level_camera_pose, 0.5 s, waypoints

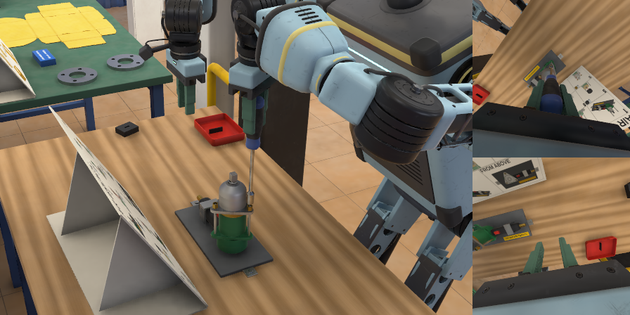R -100 638 1287, 0 100 0, -45 0 89, 31. L 43 536 1016, 0 100 1, -51 1 -86, 29. Base. Camera 849, 1 51 86, 100 -2 0
R475659572500600500455500589031 L511634504500600501449501414029 B500500500

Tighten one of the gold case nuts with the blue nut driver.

R475660572 L511634505500600502557501418000
